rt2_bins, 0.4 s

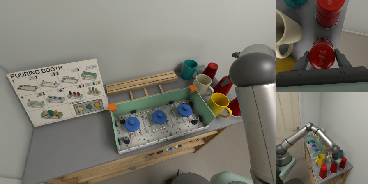R 105 -582 101, 20 -16 -97, -62 -79 0, 68. Base. Camera 412 101 682, 22 -58 -78, -94 -35 -1

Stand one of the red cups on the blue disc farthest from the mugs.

0 128 128 145 128 128 128 101 128 128 128
